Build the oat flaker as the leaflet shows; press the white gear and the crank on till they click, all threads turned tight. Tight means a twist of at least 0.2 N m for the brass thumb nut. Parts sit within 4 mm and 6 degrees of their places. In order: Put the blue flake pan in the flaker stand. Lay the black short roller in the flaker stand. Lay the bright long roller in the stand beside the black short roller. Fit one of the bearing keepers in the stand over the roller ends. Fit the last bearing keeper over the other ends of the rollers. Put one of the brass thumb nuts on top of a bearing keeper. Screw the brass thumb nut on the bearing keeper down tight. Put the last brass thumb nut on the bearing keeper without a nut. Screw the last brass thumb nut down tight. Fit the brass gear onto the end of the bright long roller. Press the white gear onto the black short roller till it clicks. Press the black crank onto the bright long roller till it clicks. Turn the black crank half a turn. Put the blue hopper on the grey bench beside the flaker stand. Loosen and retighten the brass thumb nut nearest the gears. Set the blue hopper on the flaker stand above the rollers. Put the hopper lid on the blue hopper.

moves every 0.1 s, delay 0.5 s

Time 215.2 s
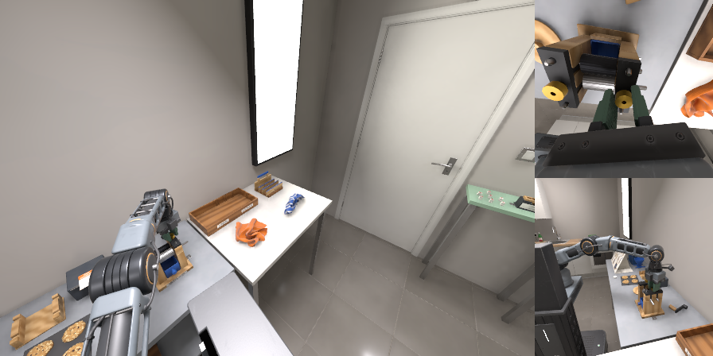C529 R396647389500600500548500588025e425591310 E370529

hold
hold
R502500499500500500510
hold
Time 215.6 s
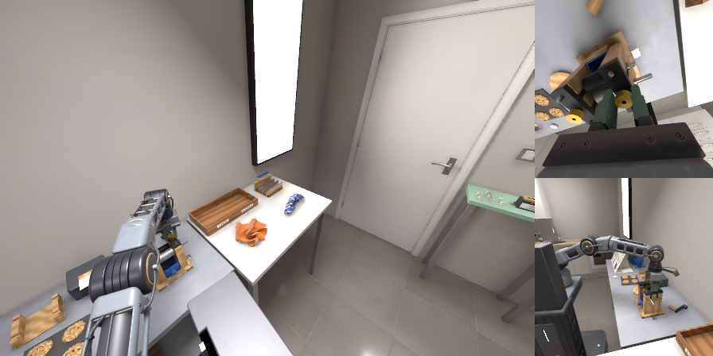C529 R396647389500600500585500553025e425591310 E370529

hold
hold
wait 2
R499500500500487499500
R500500500500464499500
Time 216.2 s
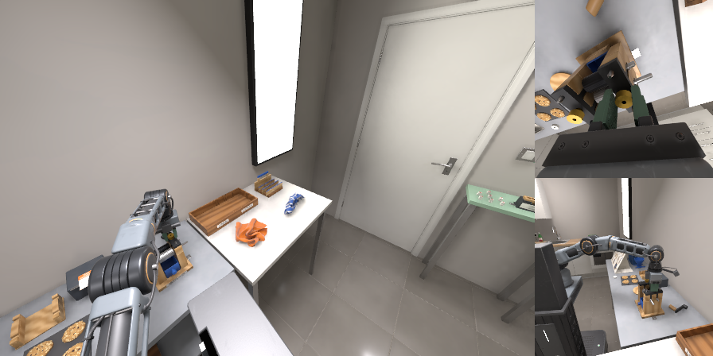C529 R396647389499600500585500552025e425590310 E370529

R500500499500448500500
R501500499500444500500
R501500500500443500500
R500500500499443500500
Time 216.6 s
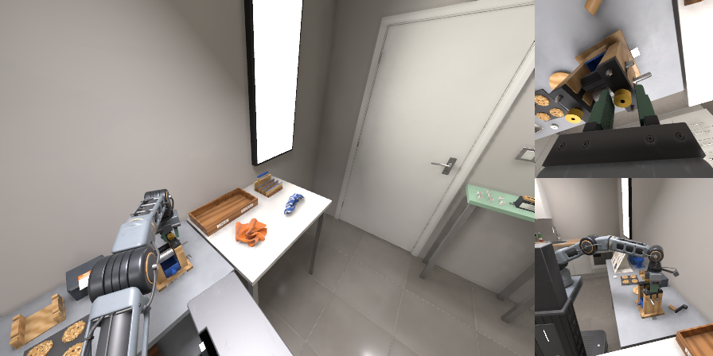C529 R396647389499600500585500552035e425590310 E370529

R500499500499443500500
R500500500500443500500
R501500499500443500500
R500500499500442500500
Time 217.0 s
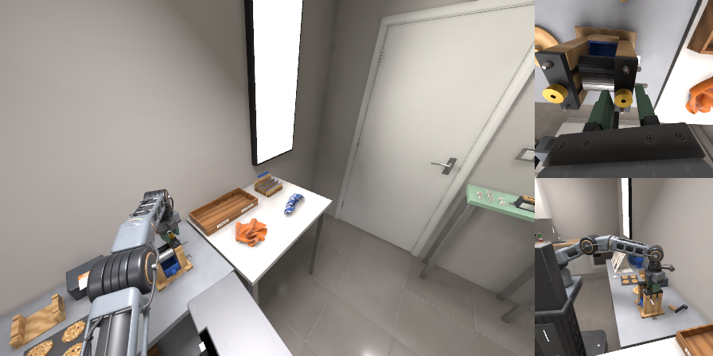C529 R396647389500600500526500597035e425590310 E370529

R500499500500443500500
R500499500500443500500
R501500501499443500500
R501500501499442500500
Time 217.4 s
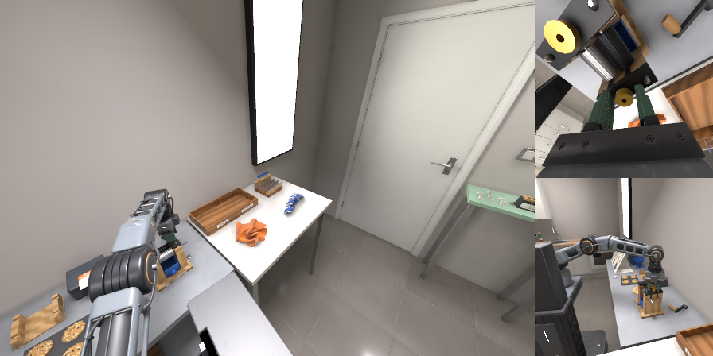C529 R396647389500600500445500583035e425590310 E370529

R500500500500443500500
R500500499500442500500
R500500499500443500500
R500500500500442500500
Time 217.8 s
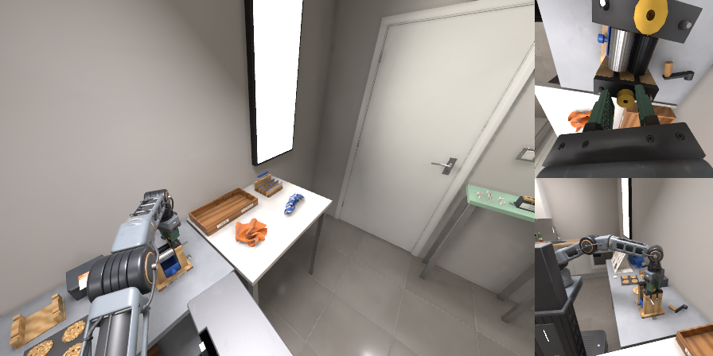C529 R396647389500600500401500514035e425590310 E370529

R500500500500443500500
R500500500500443500500
R500500500500443500500
R500500500500443500500
